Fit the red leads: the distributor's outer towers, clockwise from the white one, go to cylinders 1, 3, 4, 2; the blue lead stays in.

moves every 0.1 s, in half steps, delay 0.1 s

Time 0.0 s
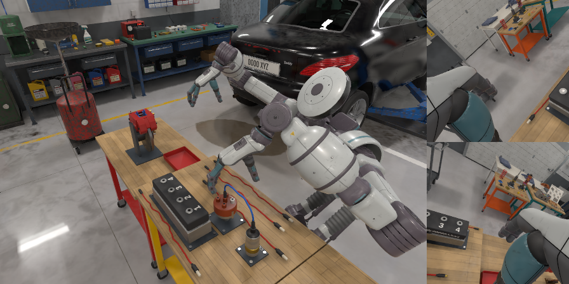C532 R482643571500600500404500473119t521486652i530630654m506630655e531648674 L512646421499600500596501527119t521514652i530370654m506370654e620657382

hold
R500496500 L500496500
R502486501e485508489 L502486501e484506501
R503474500e477508484 L502472501e474506501
R500466500e478496482 L500464500e475496504
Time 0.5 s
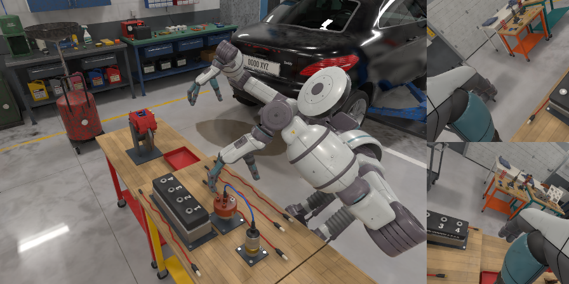C532 R483640571500600499404500472119t521486652i530630654m506630655e528649672 L512642421499600500596501527119t521514652i530370654m506370654e617658383

R500456500e481488479 L500456500e474486506
R503452500e480486476 L502452501500500500500e473484507
R503458500e487482483 L502458501e478480506
R500462500e493478490 L500464500e486478505
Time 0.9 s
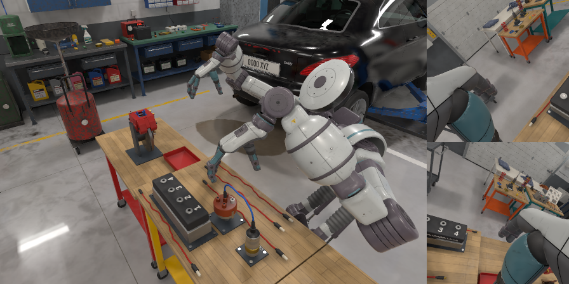C532 R483631571500600499404500472119t521486652i530630654m506630655e525647669 L513634421499600501596501527119t521514652i530370654m506370654e613655384

R500462500e494476488 L499462502e486474505
R500466500e494478491 L499464502e489476505
R500464500e494476491 L500464500e489474505
R500458500e494470491 L500458500499500502500e491470506
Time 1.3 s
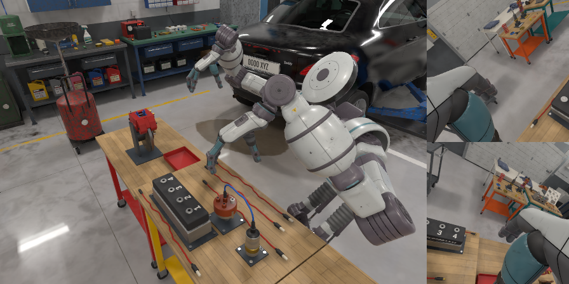C532 R483623571500600500404500473119t521486652i530630654m506630655e524642667 L513626421499600501596501527119t521514652i530370654m506370654e610650385

R500452500500500503500e494468488 L500452500e488466506
R500454500e495468489 L502452501e488466506
R500452500500500500500e495466489 L502452501e487464508
R500454500e497464490 L500456500e490464507
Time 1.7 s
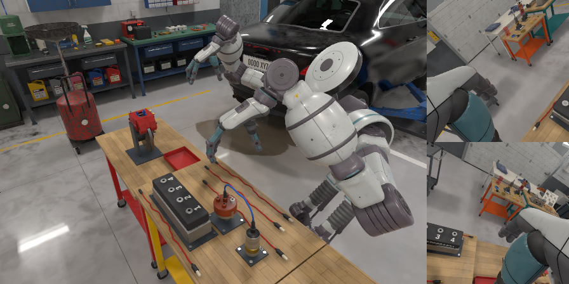C532 R483612571499600499404499472119t521486652i530630654m506630655e522633664 L513614421498600500596502527119t521514652i530370654m506370654e607642387

R500454500e497464488 L500454500e490464507
R500456500e497466488 L500456500e490462507
R500456500e498468489 L500456500e490464510
R500460500e498470489 L500460500e491470509
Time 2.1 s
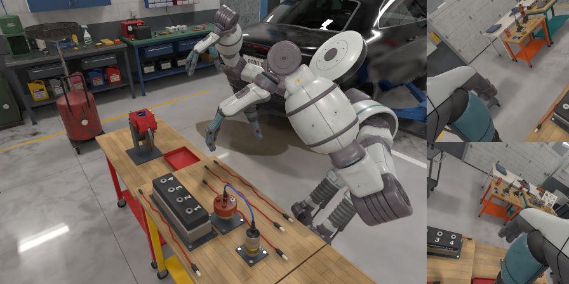C532 R483602571500600500404500472119t521486652i530630654m506630655e522626661 L513605421498600500596502527119t521514652i530370654m506370654e605634388

R498464499e498472489 L497464500e490472510
R498474499e500476493 L496474499e497476508
R496488499501500498500e501488496 L496488499500500497500e491488509
R496500499 L496500499e484504508
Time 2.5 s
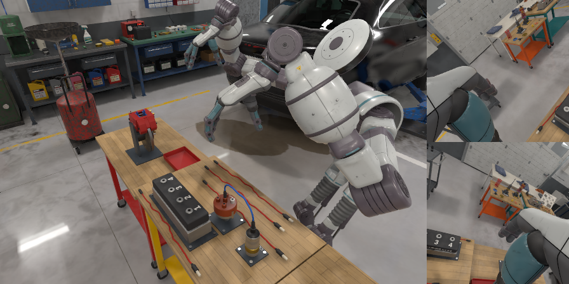C532 R483596571500600500404500472119t521486652i530630654m506630655e522621660 L512599421499600500596501527119t521514652i530370654m506370654e604629390

R497504498 L496504499
R498500499
hold
hold
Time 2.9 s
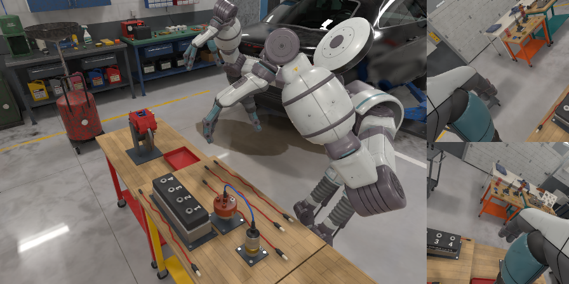C532 R482597571501600500404501472119t521486652i530630654m506630655e521622659 L512600421500600500596500527119t521514652i530370654m506370654e602630391

hold
B498496506
B496488516
B494480527
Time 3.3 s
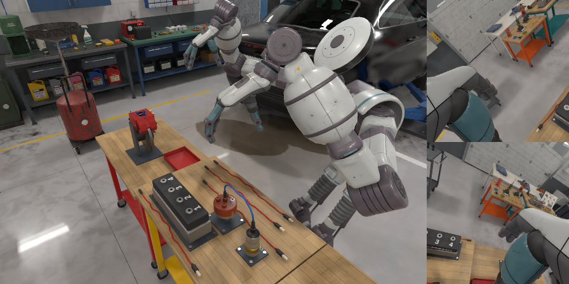C532 R482597569500600500404500470119t521486652i530630654m506630655e520622659 L515600419500600500596500529119t521514652i530370654m506370654e606630392

B492474535
B491470541
B491468543
B491470540
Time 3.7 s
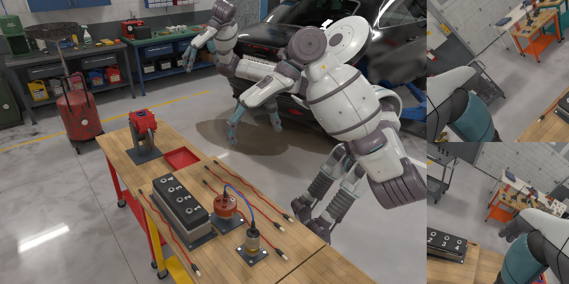C532 R482597564500600500408500461119t521486652i530630654m506630655e511622656 L529599418499600500592501539119t521514652i530370654m506370654e620630397

B492474535
B494480526
B497488516
hold
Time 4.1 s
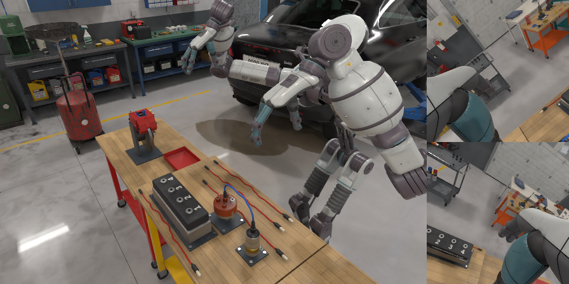C532 R481597558500600500412500453119t521486652i530630654m506630655e501622652 L542599418499600500588501547119t521514652i530370654m506370654e636630406

hold
hold
hold
hold
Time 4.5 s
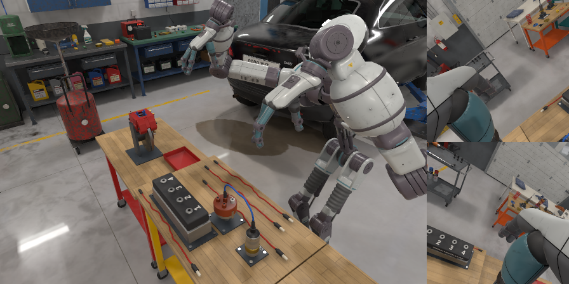C532 R481597557500600500412500452119t521486652i530630654m506630655e500622652 L543600417499600500588500548119t521514652i530370654m506370654e638630407

hold
hold
hold
hold
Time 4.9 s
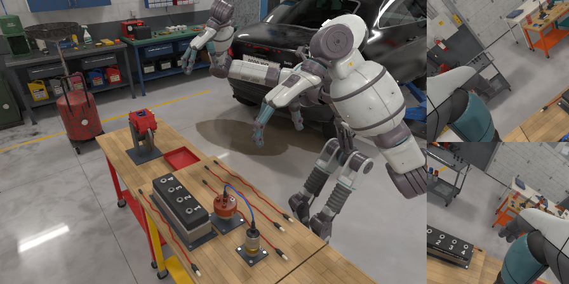C532 R481597558500600500412500452119t521486652i530630654m506630655e501622652 L543599418499600500588501548119t521514652i530370654m506370654e638630407

hold
hold
Li498500500m500515500
Li495500500m500548488
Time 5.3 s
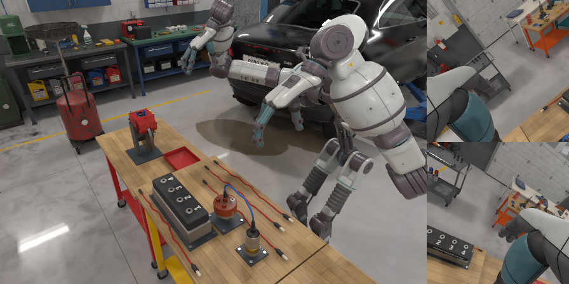C532 R481597557500600500412500452119t521486652i530630654m506630655e501622652 L543599417499600500588501548119t521514652i529370654m506374655e638630407

Li493500499m502568459
Li494500499m503554442
Lm503525455
Lm501506479
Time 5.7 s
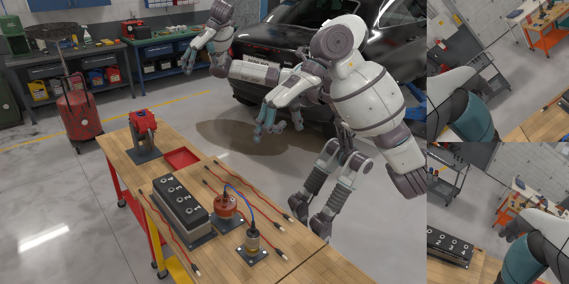C532 R481597557500600500412500452119t521486652i530630654m506630655e501622652 L543599417499600500588501548086t522514652i522371653m508445599e638630407

Lm500501494
hold
hold
Ri498500500m500488500
Ri495500500m500458491
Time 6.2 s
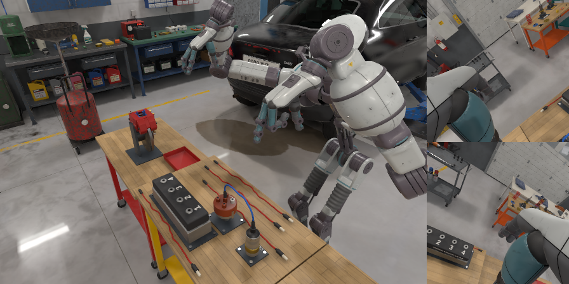C532 R481597557500600500412500452119t521486652i530630654m506630655e500622652 L543599417499600500588501548085t522514652i522371653m509446593e638630407

Ri493500499m501433464
Ri494500499m503442446
Rm501470456
Rm501492475
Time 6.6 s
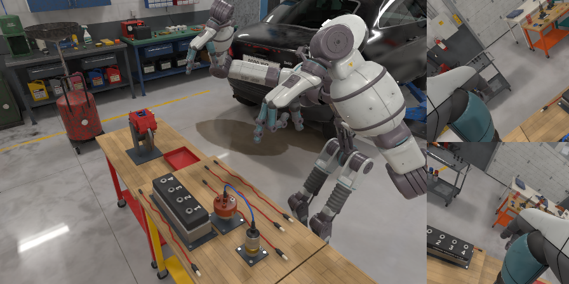C532 R481597557500600500412500452087t521486652i523629653m507558610e501622652 L543599417499600500588501548085t522514652i522371653m509445593e638630407

Rm501499489
hold
hold
hold
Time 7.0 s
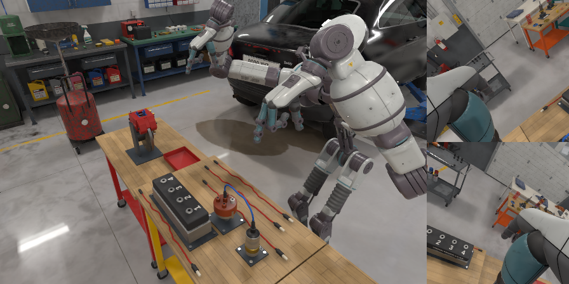C532 R481597557500600500412500452085t521486652i522629653m509555593e501622652 L543599417499600500588501548085t522514652i522371653m509446593e638630407

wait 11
L494502501
L484506505
L473512510501502498500e490492503
L459518515e490490503
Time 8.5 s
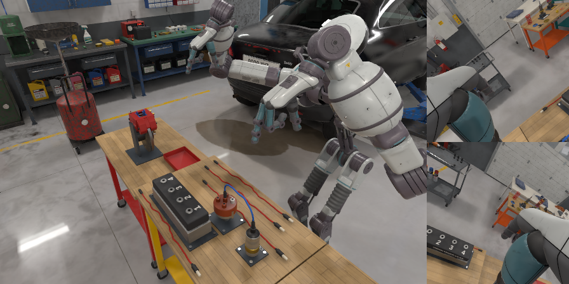C532 R482597557500600500412500452085t521486652i522629653m509555593e501622652 L541600418499600500588500547085t522514652i522371653m509446593e637630407

L450524518503502500500e490488503
L439532523503504500500e478490506
L431534527503504500500e474486508
L423544531503502500500e477484508
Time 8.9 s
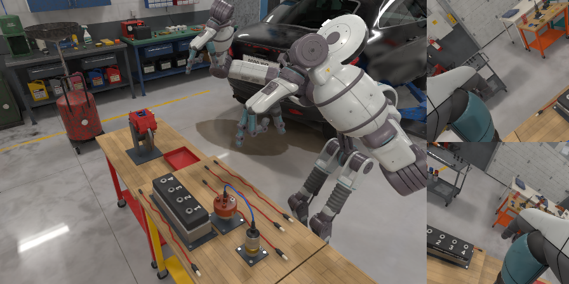C532 R481596557500600500412500452085t521486652i522629653m509555593e501621652 L527606423501600502589498545085t522514652i522371653m509446593e632627409

L418554532503502500500e477484508
L415558532503502500500e473484510
L414562534503502500500e472480512
L415568532504500501500e471476513
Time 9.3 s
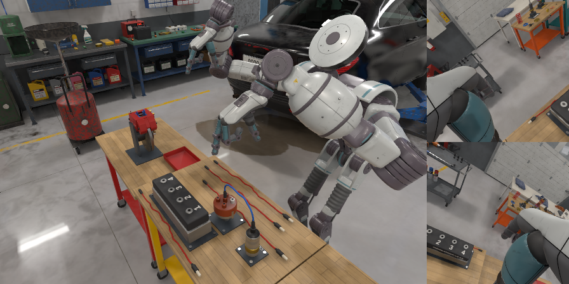C532 R481596557500600500412500452085t521486652i522629653m509555593e500622652 L509619430503600504590496543085t522514652i522371653m509446593e625622412

L417576529503498500500e469474515
L421576524503498500500e471470516
L427582519503498500500e471474516
L432582512502496501500e474474516
